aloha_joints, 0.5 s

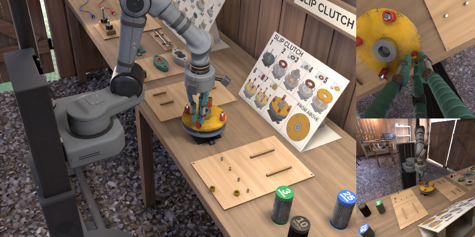R joints -13 40 3 133 -13 51 128, 427 -69 116, 1 0 -100, 21 -98 0, 17. Torso joints 748. Base. Camera -142 -1132 1027, 33 72 -60, 91 -42 -1
[-0.232, 0.696, 0.045, 2.318, -0.230, 0.898, 2.226, 0.13, 0.748, 0.000, 0.000, 0.000]

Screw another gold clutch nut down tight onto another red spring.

[-0.088, 0.472, 0.001, 2.367, -0.227, 0.887, 1.326, 0.19, 0.748, 0.000, 0.000, 0.000]
